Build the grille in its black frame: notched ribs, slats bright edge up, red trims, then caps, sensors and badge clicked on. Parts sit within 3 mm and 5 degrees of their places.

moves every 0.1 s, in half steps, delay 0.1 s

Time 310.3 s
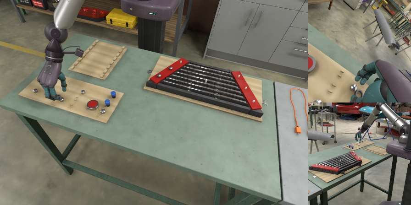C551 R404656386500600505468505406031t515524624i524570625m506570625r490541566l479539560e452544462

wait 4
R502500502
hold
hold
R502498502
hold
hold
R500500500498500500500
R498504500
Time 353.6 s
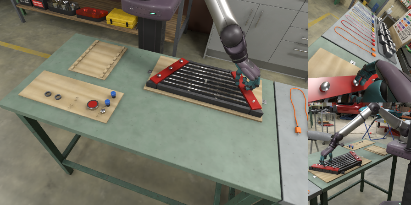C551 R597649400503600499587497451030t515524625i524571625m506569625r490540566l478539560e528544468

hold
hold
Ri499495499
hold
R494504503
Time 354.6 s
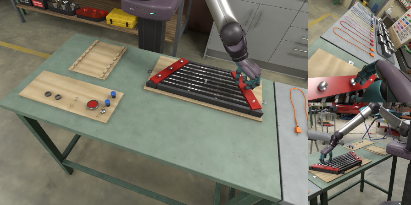C551 R594644400503600499587497452029t515523625i523566625m506570625r490541566l478539560e526541469

R385470482500494502500i501504501e420464482
R369482478
R363490478500494502500
R363494478500494500500
R363496478500492500500
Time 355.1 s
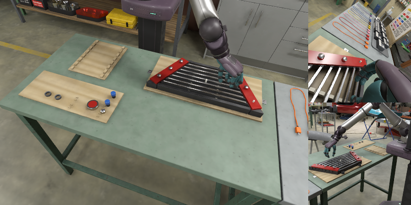C551 R569641395502600499589497455031t515523625i524570626m506570625r490541566l478539560e509534466

R361496477500492500500e418494483
R361498477500492502500e420496484
R361498477500494502500e424500486
R361498479502494502500e428504487
R361498479502494502500
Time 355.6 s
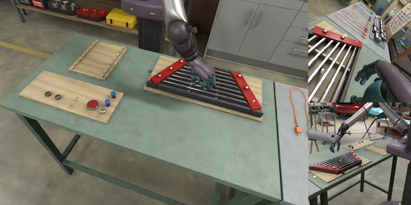C551 R541640389502600499591498460031t515523625i524570626m506570625r490541566l478539560e492533463

R359498477500494502500
R359498477500494500500
R361498477500494500500
R361498479500492500500e436522489
R361496477500492502500e436526489
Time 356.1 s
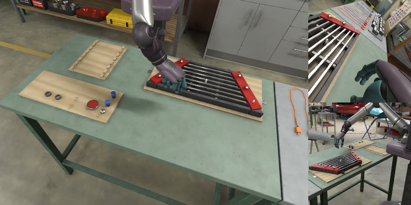C551 R512640383501600499593499464031t515523625i524570626m506570625r490541566l478539560e479535461

R361496477
R361498477500494502500
R361498477500494502500
R361498479500494502500
R359498479500494502500e438554482
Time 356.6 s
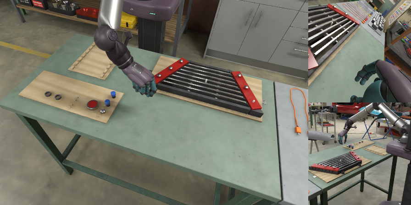C551 R484640378500600500595500468031t515523625i524570626m506570625r490541566l478539560e467542458

R359500479500494500500e442564480
R359504479500494500500e449576475
R367518480500494502500
R381532480500494502500
R408544486
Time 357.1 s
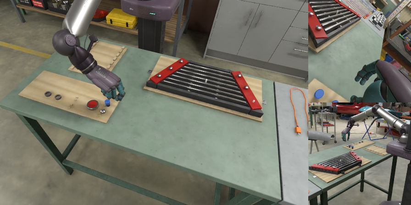C551 R456642372500600500596500472031t515523625i524570626m506570625r490541566l478539560e457557453

R441550492500496500500
R470538499
R488522501
hold
hold
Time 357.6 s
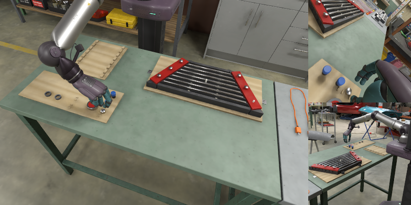C551 R448649371500600500597500474031t515523625i524570626m506570625r490541566l478539560e453568451

hold
hold
R500510502500508500500
R500524502500514500500
R502540502500518500500
R502552502500518500500
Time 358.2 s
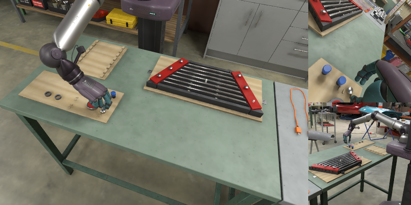C551 R448653371500600500595500468031t515523625i524570626m506570625r490541566l478539560e453568451

R502552504500514500500
R502544502
R500526502
hold
hold
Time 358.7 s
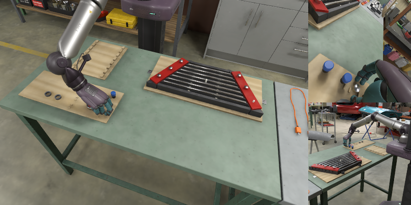C551 R448661371500600501593500463031t515524625i524570626m506570625r490541566l478539560e453571451

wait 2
R502500504t500507500i500494500m500495500
hold
R504500504498500498500t500507500i500494500m500495500
R502498502t500506500i500494500m500495500
Rt500505500i500494500m500495500
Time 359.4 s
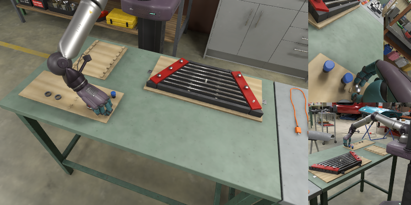C551 R449661371500600500593500463019t515530625i524563626m506564625r490541566l478539560e453570451

R500498502500500500500t500506500i500493500m500495500
Rt500502500i500493500m500494500
Rt500505498i499497499m500498499
Rt501511496i499496497m500497497r500500498l501501498
Rt502517494i498495497m500495497r500500497
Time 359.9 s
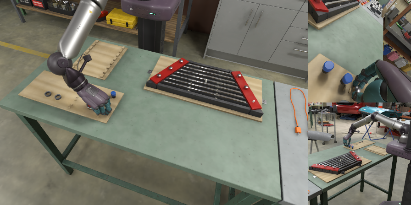C551 R449661371500600500593500463011t515533625i524557626m506560626r490541566l478539560e453570451

R500488504i499493497m500494497l501501497
R500470504r500500497e494484505
R502442504m500493497r500500497l501500498
R504412504l500500498
R528400503500504500500t501513496r500500497l500500498
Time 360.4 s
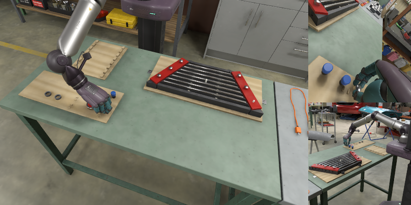C551 R449656371500600500593500463008t516536624i525558625m506560625r490541562l479540556e453565452

R567408505500506500500
R604430509500508500500r500501497l500501498
R626456511500510500500e562418518
R636476512500512500500e564432515
R640488511500512500500r500501498l500501498e564446513
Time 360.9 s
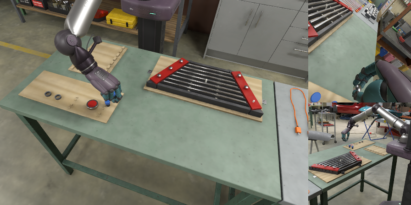C551 R466641372500600500591500458009t515536624i525558625m506560625r490541558l478541553e464547456

R644494511500512500500e568454511
R642498511500512500500e567462509
R642498511500512500500r500501499e569468509
R642498511500514500500e569474509
R644496511500514498500
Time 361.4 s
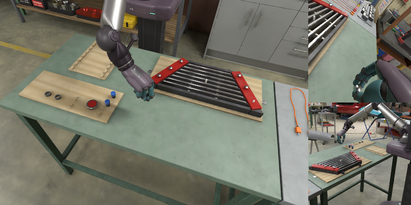C551 R495640374500600500587500450009t515536624i525558625m506560625r490542556l478542551e478539458

R642498511500512498500
R642498511500512500500
R642498511500512500500
R642496511498512500500
R642496511498512500500e582502511
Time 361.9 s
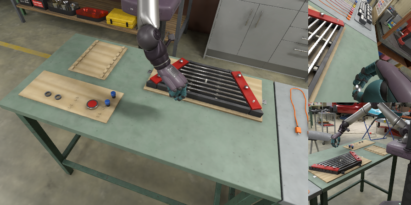C551 R525640376500600501582500442009t515536624i525558625m506560625r490543556l478542551e494536460

R642498511498512500500e584506513
R642498511500512500500e588512515
R642498511500512500500
R642498511500514500500
R642498513498514498500
